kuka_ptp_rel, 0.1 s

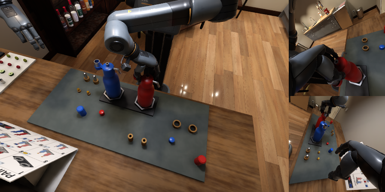R joints 93 102 -83 89 137 -75 -54, 529 -432 308, 1 0 -100, 51 86 0, 68, tips 17 4 123, 27 89 125, 6 89 124, -13 40 67. L joints 108 36 -90 88 123 -115 -164, 509 57 236, 0 -1 -100, 57 -82 1, 44, tips 22 -14 123, 27 -80 125, 6 -70 124, -14 -43 56. Torso joints 719. Base. Camera 910 147 704, -54 -13 -83, -28 96 4

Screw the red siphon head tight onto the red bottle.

R: PTP_REL {A1 -0.01, A2 0.22, A3 0.01, A4 0.12, A5 0.08, A6 -0.02, A7 -0.10}
R: GRIP(67.8)
L: PTP_REL {A1 0.09, A2 0.01, A3 0.05, A4 0.17, A5 0.11, A6 0.01, A7 0.21}
L: GRIP(45.4)
L: SET_thumb({thumb_x 0.3, thumb_y 1.7, thumb_z 0.0})
L: SET_index({index_x 0.1, index_y -2.0, index_z 0.2})
L: SET_middle({middle_x 0.0, middle_y -1.7, middle_z 0.1})
